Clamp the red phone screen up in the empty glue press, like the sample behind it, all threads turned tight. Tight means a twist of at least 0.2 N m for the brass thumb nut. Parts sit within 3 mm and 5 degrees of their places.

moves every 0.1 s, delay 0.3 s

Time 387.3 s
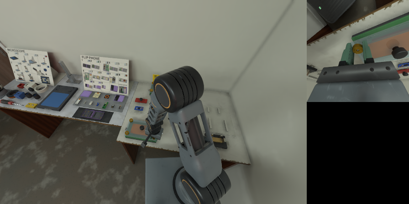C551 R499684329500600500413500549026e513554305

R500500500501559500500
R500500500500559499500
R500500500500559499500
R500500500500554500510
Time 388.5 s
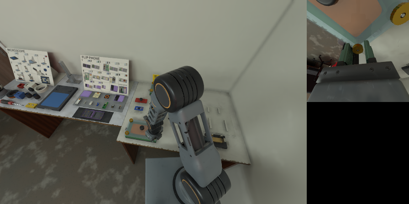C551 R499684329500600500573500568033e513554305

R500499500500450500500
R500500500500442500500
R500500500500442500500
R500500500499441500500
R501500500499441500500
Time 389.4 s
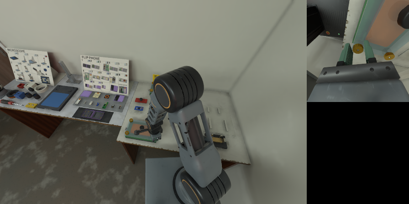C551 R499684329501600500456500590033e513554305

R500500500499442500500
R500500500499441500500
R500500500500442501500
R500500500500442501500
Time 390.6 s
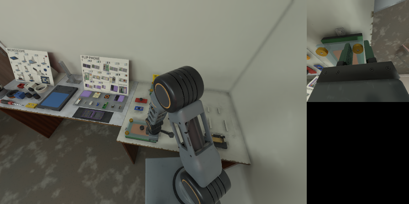C551 R499684329500600500500500400033e513554305

R501500500500441500500
R500500500500441500500
R500500500500441501500
R500500500500445501488
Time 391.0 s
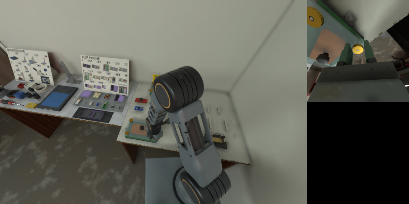C551 R499684329500600500578500437033e513554305

R500499500500466500500
R500499500
R500500500500498500500
hold
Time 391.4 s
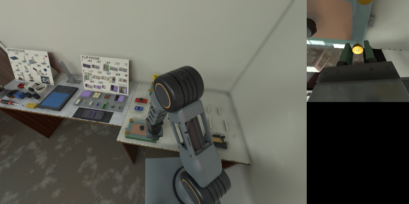C551 R499684329500600500598500520033e513554305

hold
hold
hold
R500500500500525500500
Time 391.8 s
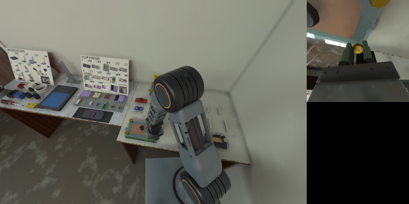C551 R499684329500600500595500530026e513554305

R500500500500550500500
R500500500500558500500
R500500500500559500500
R500500500500559499500
R500500500500559499500
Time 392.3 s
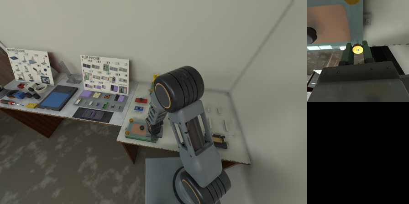C551 R499684329500600500598500482026e513554305

R500500500500559500500
R500501500500559500500
R500501500500559500500
R500500500500559499500
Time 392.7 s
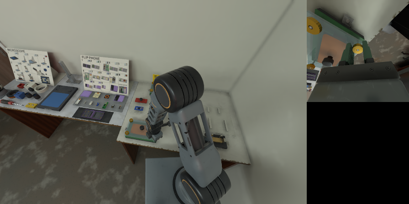C551 R499684329500600500548500412026e513554305

R500500500500559499500
R500500500500559500500
R500500500500558500500
R500500500500558500500
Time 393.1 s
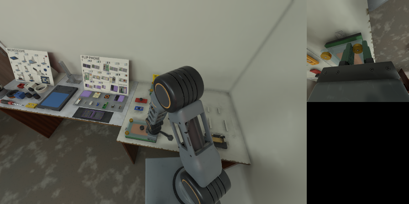C551 R499684329500600500461500408025e513554305

R500500500500559499500
R500500500500559499500
R500500500500559499500
R500500500501559499500
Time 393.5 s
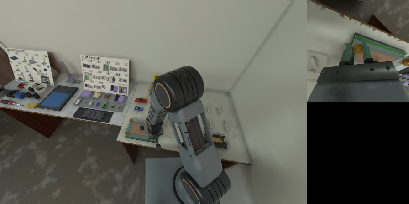C551 R499684329500600500404500473025e513554305

R500500500501559499500
R500500500500559500500
R500500500500559500500
R500500500500559500500
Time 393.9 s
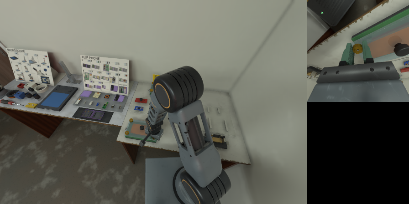C551 R499684329500600500419500559025e513554305

R500500500500559500500
R500500500500558499500
R500500500500558499500
R500500500500554499510
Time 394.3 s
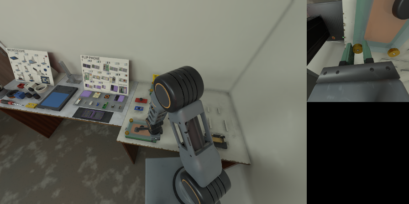C551 R499684329500600500495500600025e513554305

R500500500500534500508
R500500500501512500500
hold
hold
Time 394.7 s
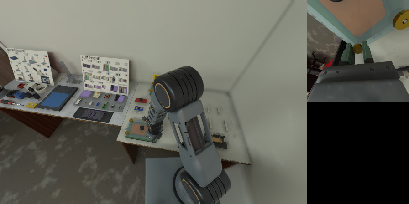C551 R499684329500600500569500572025e513554305

hold
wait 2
R501500500499475500500
R501500500499451500500
R500500500500443500500
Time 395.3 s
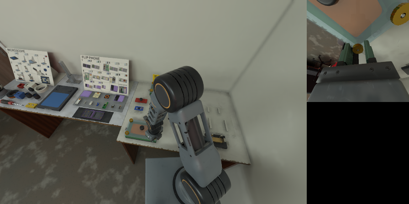C551 R499684329500600500573500569033e513554305

R499500500500442501500
R500500500500442501500
R501500501500442500500
R500500500500442500500
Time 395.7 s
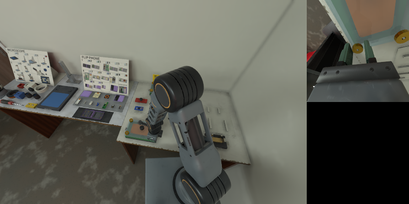C551 R499684329500600500522500597033e513554305

R499500500499442500500
R500500500499441500500
R500500500500442501500
R500500500500442501500
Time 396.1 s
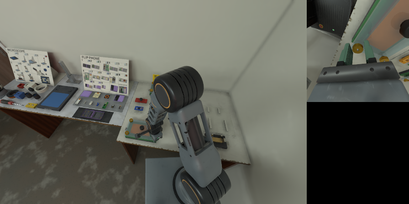C551 R499684329500600500439500579033e513554305

R501500500500442500500
R501500500500442500500
R500500500499442500500
R500500500499442500500
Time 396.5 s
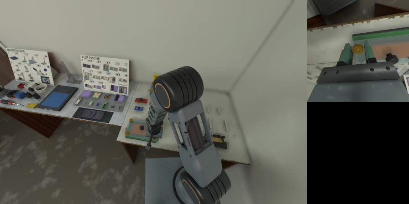C551 R499684329500600500400500502033e513554305

R500500500500442501500
R500500500500442501500
R500499500500446500480
R500500500500466500500
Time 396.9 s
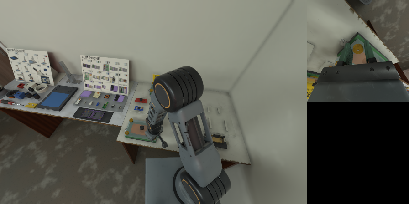C551 R499684329500600500435500424033e513554305

R500500500
hold
R500500500500500500500
hold
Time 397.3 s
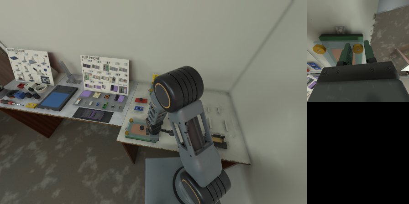C551 R499684329500600500503500400033e513554305

hold
hold
R500500500500523500500
R500500500500545500500
R500500500500552500500
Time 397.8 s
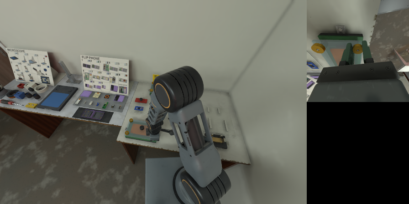C551 R499684329500600500504500400024e513554305

R500500500500553499500
R500500500500553499500
R500500500500551499500
R500500501500542500500
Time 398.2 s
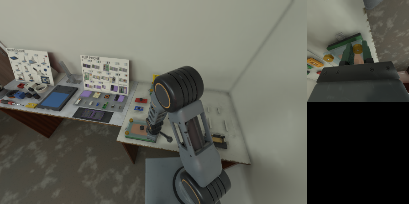C551 R499684329500600500453500412024e513554305

R500500501500530500500
R500500501500519499500
R500500501500512499500
R500500501501510500500
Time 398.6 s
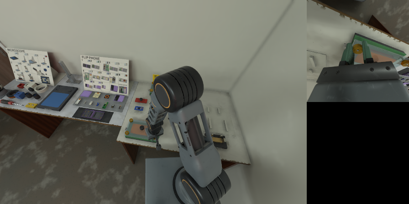C550 R499684329500600500406500467024e513554306

R500500501501509500500
R500500501500508500500
R500500501500509500500
R500500501500516500500
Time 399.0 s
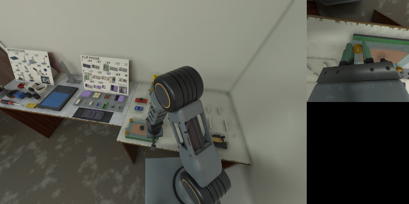C550 R499684329500600500401500489024e513554306

R500500501500522499500
R500500501500518499500
R500500501500512500500
R500500501500509500500
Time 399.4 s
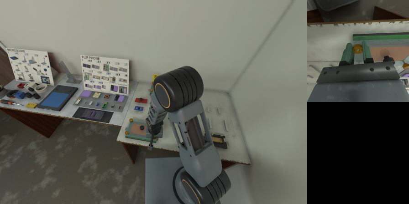C550 R499684329500600500400500507024e513554306

R500500501500509500500
R501500501500509500500
R501500501500509500500
R501500501500509499500
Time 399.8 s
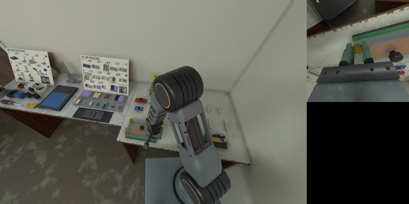C550 R499684329500600500404500528024e513554306

R501500501501509499500
R500500501501509500500
R500500501500509500500
R501500501500509500500
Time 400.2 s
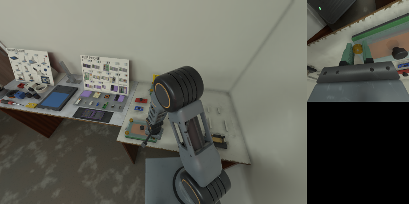C550 R499684329500600500409500541024e513554306

R501500501500509500500
R500500500500497500500
hold
hold
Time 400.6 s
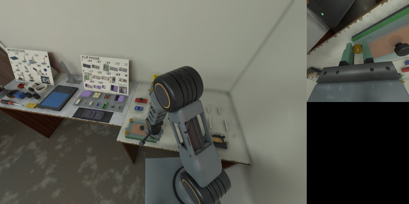C550 R499684329500600500415500552024e513554306

hold
hold
R500500500500509500500
R500500500500517500500
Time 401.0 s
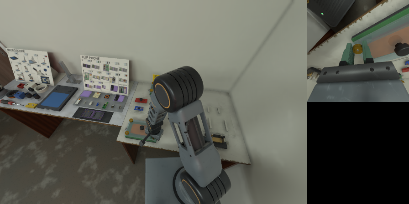C551 R499684329500600500414500551024e513554305

R500500500500513500500
hold
hold
R500500500500505500500
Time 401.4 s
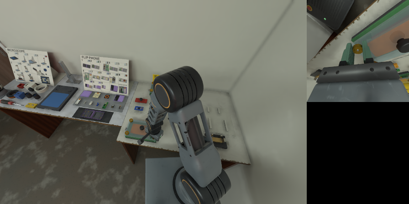C551 R499684329500600500422500562024e513554305

R500500500500509500500
R500500500500507500500
hold
hold
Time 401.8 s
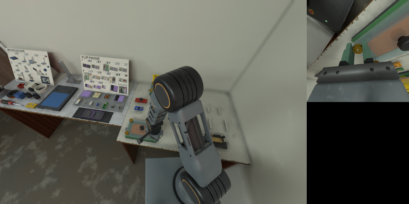C551 R499684329500600500425500566024e513554305

R500500500500502500513
hold
R500500500500501500500
hold
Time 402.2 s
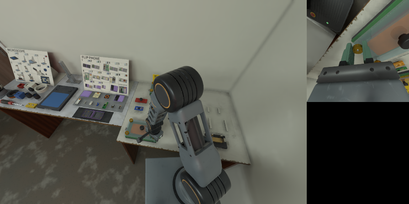C551 R499684329500600500428500569024e513554305

hold
hold
hold
hold
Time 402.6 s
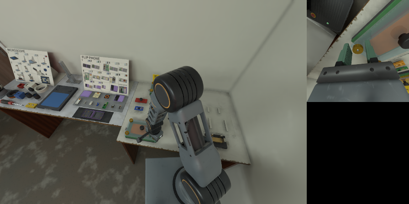C551 R499684329500600500429500570037e513554305

R500488501500496500500
R500478503500490500500
R502482506500476500500
R502491510500462500513
R502496513500456500500
R502498512500455500500
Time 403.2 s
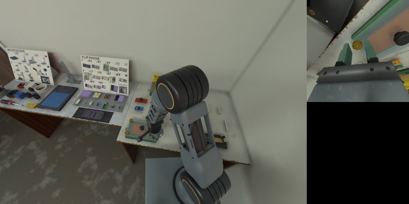C550 R499679330500600500424500565037e516551302

R502499511500455500500
R502499512500455500500
R502499512500456500500
R502500512500456500500
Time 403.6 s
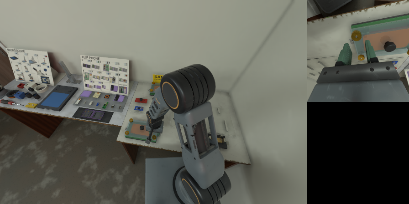C551 R500677334500600500400500508042e517550302

R502500511500458500500
R502500510500459500500
R502500511500458500500
R502501512500456500500
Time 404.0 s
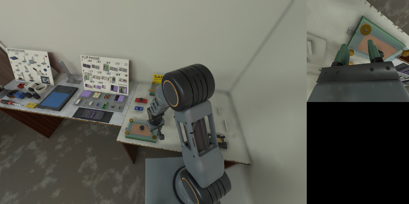C551 R501676340500600500418500443050e518551304

R502501512500456500500
R502501511500456500500
R502501512500455501500
R502502512499455500500
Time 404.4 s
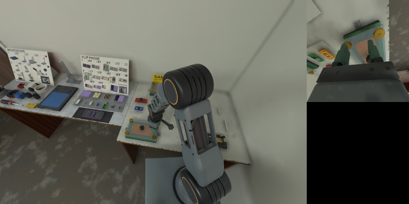C551 R502677345500600500469500405050e519553306

R502504512500456500500
R502508510500459500500
R502514507500474500500
R501519503500489500500
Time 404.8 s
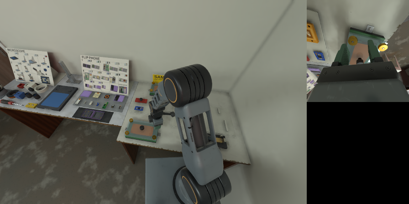C551 R503677350500600500536500407050e519555309

R500513500
hold
hold
hold
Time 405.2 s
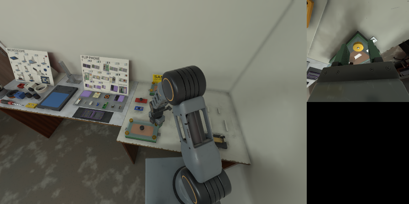C551 R503683353501600500570499429050e518559314

hold
R500499500500500500463
hold
hold
hold
